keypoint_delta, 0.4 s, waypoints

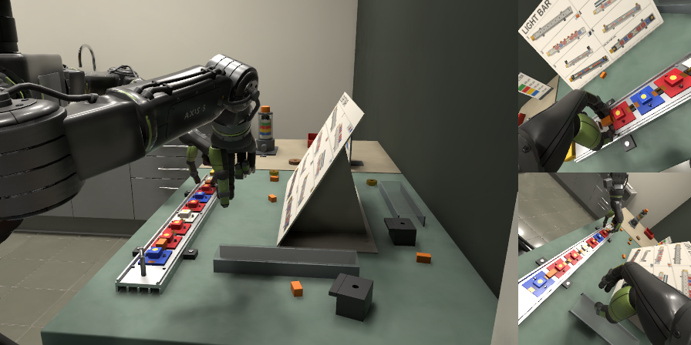R -60 238 687, 0 100 -2, -4 2 100, 26, tips 15 26 124, 23 67 125, 6 68 125, -10 40 66, -21 39 60. L -145 324 1069, 1 100 -1, -99 1 11, 27, tips 15 -27 124, 23 -68 125, 7 -69 125, -10 -41 62, -22 -40 56. Base. Camera 368, 0 28 96, 100 0 0

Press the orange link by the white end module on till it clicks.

R500500500500500496500500505t500500500i500501500m500500501l500500500 L488488501500500502500500502t500500500i501501500m500502500r500500502l500500502 B501500500
